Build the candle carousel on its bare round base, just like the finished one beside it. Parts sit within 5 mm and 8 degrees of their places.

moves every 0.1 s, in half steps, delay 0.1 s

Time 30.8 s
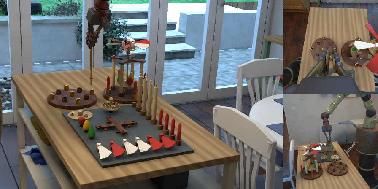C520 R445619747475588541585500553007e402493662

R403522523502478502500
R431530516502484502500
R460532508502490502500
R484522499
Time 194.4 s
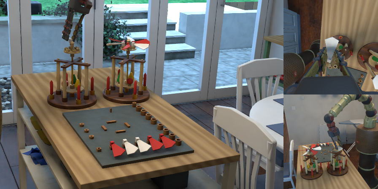C520 R421618765472595487577530556027e391507691

R499506496
R498506498
R498506498
hold
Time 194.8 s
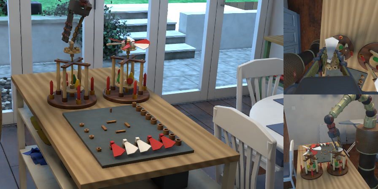C520 R421620765472595487577530556027e391508691

hold
hold
hold
R499502496
R499508496500500500510
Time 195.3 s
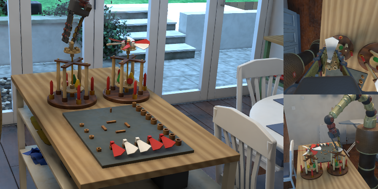C520 R421620765472595487577530556027e391508691

R499508496
R500502498
hold
hold
